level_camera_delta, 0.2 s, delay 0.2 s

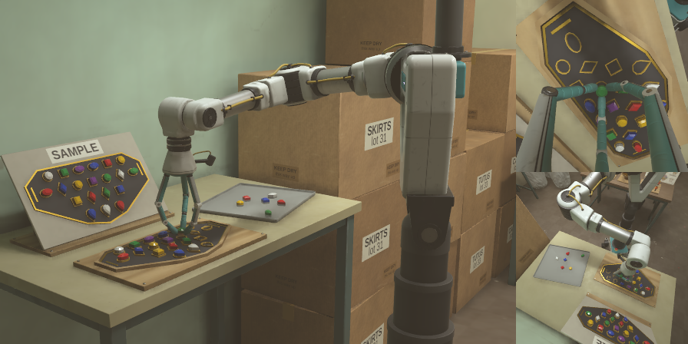R -191 529 1602, 0 100 0, -12 0 -99, 17, tips 0 -16 199, 13 7 199, -13 7 199. Base. Camera 569, 0 23 97, 100 0 0

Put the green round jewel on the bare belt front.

R500512501500503500485t500506498i492495497m508496497 B500500500
